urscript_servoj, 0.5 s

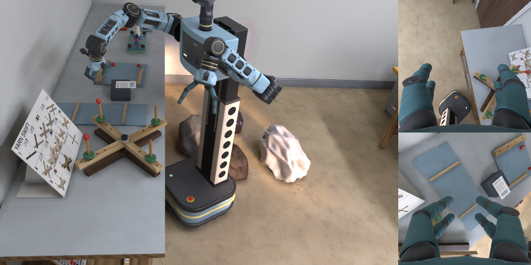R joints 112 9 -120 58 -72 101 13, 559 -161 279, -8 -40 -91, -87 -41 26, 39, tips 19 -28 131, 19 28 131, -19 28 131, -19 -28 131. L joints 136 91 -94 114 -97 110 -23, 402 471 435, 42 24 -88, 73 -67 16, 112, tips 19 66 131, 19 -66 131, -19 -66 131, -19 66 131. Torso joints 752. Base. Camera 1077 1394 1196, -47 -63 -61, -83 55 7
servoj([1.9568, 0.1563, -2.0867, 1.0145, -1.2635, 1.7548, 0.2271]) # right
rq_move(165) # right
set_thumb([0.019, -0.028, 0.131]) # right
set_index([0.019, 0.028, 0.131]) # right
set_middle([-0.019, 0.028, 0.131]) # right
set_ring([-0.019, -0.028, 0.131]) # right
servoj([2.3694, 1.5817, -1.6445, 1.9878, -1.6960, 1.9194, -0.4062]) # left
rq_move(0) # left
set_thumb([0.019, 0.066, 0.131]) # left
set_index([0.019, -0.066, 0.131]) # left
set_middle([-0.019, -0.066, 0.131]) # left
set_ring([-0.019, 0.066, 0.131]) # left
set_torso([0.752])
set_base([0.000, 0.000, 0.0000])

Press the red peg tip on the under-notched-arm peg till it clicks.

servoj([1.9383, 0.1555, -2.0994, 1.0163, -1.2679, 1.7507, 0.2639]) # right
set_index([0.019, 0.029, 0.131]) # right
